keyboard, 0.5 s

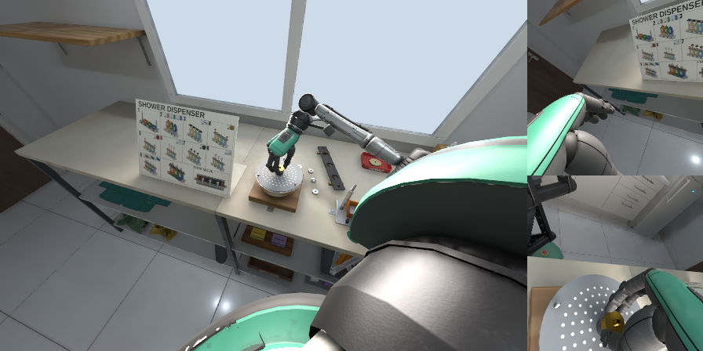R 67 431 445, 1 100 0, -82 1 -57, 20, tips 14 28 124, 23 60 125, 6 65 125, -10 43 56, -22 42 51. L -361 163 127, 0 100 0, 53 0 -85, 96, tips 15 12 123, 21 -106 124, 4 -106 125, -13 -107 122, -28 -104 102. Base. Head -32 45. Camera 554, 1 72 69, 100 -2 0

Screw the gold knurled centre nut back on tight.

R> w1 e45 x15 thumb 0 1 -1
